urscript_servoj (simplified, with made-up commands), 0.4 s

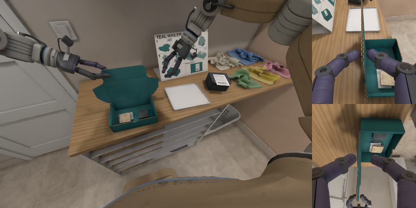R joints 120 27 -114 66 -64 51 -38, 499 -185 207, 1 53 -85, -100 3 1, 21, tips 0 -20 144, 0 18 144. L joints 100 25 -86 58 -57 50 143, 517 69 240, -3 -86 -50, -100 3 1, 10, tips 0 13 146, 0 -14 147. Torso joints 466. Base. Camera 101 -22 482, 63 -18 -76, -28 -96 0
right: servoj([2.0949, 0.4781, -1.9911, 1.1467, -1.1170, 0.8879, -0.6616])
right: rq_move(213)
right: set_thumb([0.000, -0.020, 0.144])
right: set_index([0.000, 0.018, 0.144])
left: servoj([1.7530, 0.4436, -1.4944, 1.0148, -1.0033, 0.8644, 2.4930])
left: rq_move(234)
left: set_thumb([0.000, 0.013, 0.146])
left: set_index([0.000, -0.014, 0.147])
set_torso([0.466])
set_base([0.000, 0.000, 0.0000])

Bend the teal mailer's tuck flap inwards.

right: servoj([2.0989, 0.4596, -2.0005, 1.1220, -1.1160, 0.8957, -0.6680])
right: rq_move(194)
right: set_thumb([0.000, -0.024, 0.146])
right: set_index([0.000, 0.023, 0.147])
left: rq_move(255)
left: set_thumb([0.000, 0.005, 0.146])
left: set_index([0.000, -0.006, 0.147])
set_base([0.000, 0.000, -0.0001])
